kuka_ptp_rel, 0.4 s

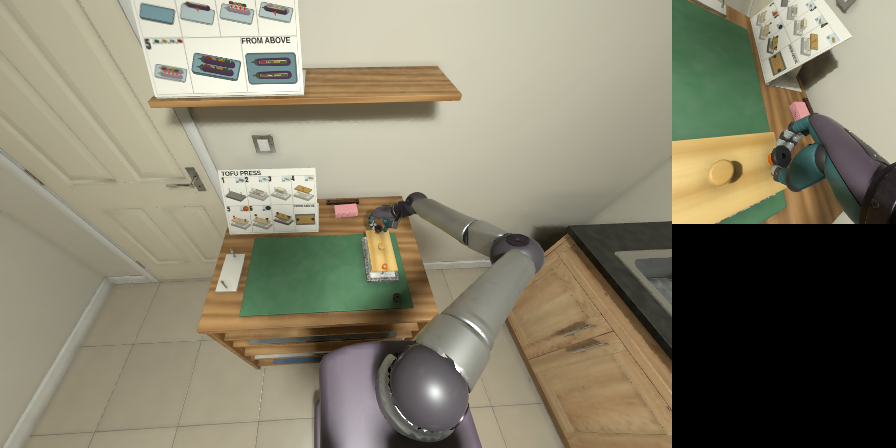R joints 50 90 66 71 -53 38 -49, 653 -65 120, 0 -1 -100, 64 77 -1, 26, tips 14 25 124, 24 66 125, 6 67 125, -10 41 57, -21 41 52. Torso joints 912. Base. Camera 19 147 933, 63 -3 -77, -5 -100 0

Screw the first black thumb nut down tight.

PTP_REL {A1 -16.79, A2 -18.64, A3 -31.58, A4 9.50, A5 5.24, A6 -27.14, A7 41.33}
GRIP(10.6)
SET_thumb({thumb_x 1.3, thumb_y 0.4, thumb_z 0.7})
SET_ring({ring_x -0.6, ring_y 2.4, ring_z -1.2})
SET_little({little_x -0.3, little_y 0.9, little_z -1.0})
SET_torso({t1 1.0})
